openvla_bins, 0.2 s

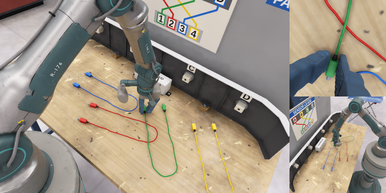R -8 62 966, -8 66 75, -99 1 -11, 15. Base. Camera 1594, 9 -66 -75

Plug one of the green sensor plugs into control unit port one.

128 128 128 128 128 128 0 128 128 128
